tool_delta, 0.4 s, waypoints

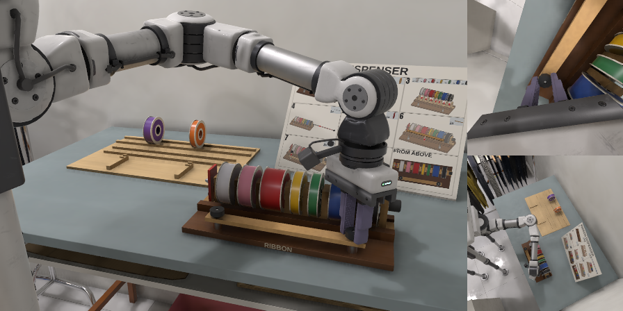R 189 331 561, 0 100 1, -39 -1 92, 24. Base. Camera 383, -1 33 94, 100 2 0

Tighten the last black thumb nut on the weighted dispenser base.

R500500500500500507490 B499500500
